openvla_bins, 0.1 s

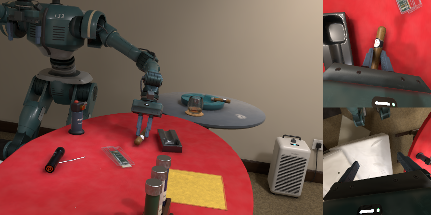R -574 -286 1470, -10 96 27, 98 14 -13, 110. L -71 97 1312, -18 97 -16, -97 -16 17, 23. Camera 482, 10 -96 -27

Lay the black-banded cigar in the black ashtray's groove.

128 128 128 128 128 128 255 134 121 127 129 123 127 50
